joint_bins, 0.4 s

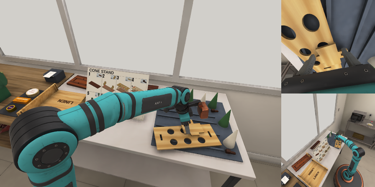R joints 36 4 105 -16 58 49, 574 -441 57, 5 -32 -94, 98 21 -2, 82. Camera -16 -319 700, 77 18 -61, 24 -97 1

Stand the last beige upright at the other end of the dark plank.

122 141 111 114 163 188 124
